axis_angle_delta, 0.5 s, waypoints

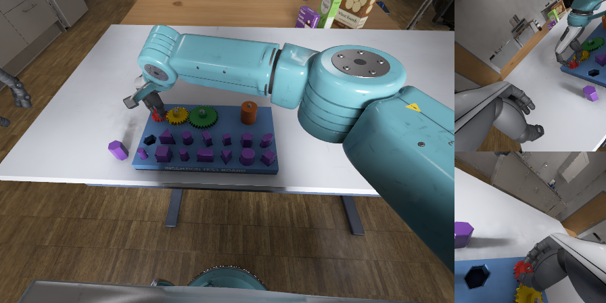R 554 212 52, 1 1 -100, 70 72 1, 18, tips 15 30 124, 22 63 125, 4 63 125. L 435 437 159, 0 0 -100, -99 11 0, 35, tips 15 -22 125, 21 -72 126, 4 -72 126. Camera 182 4 427, 55 3 -83, 5 -100 0

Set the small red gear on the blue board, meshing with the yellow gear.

right position: -0.1 -0.7 2.4; rotation: -0.20 0.09 -0.98 0.8; gripper: 2.7; thumb: 0.0 -0.4 0.0; index: 0.0 0.4 0.0; middle: 0.0 0.4 0.0
left position: 0.3 -7.0 -0.2; rotation: 0.00 -0.01 -1.00 5.4; gripper: 3.6; thumb: 0.0 0.1 0.0; index: 0.0 -0.1 0.0; middle: 0.0 -0.1 0.0
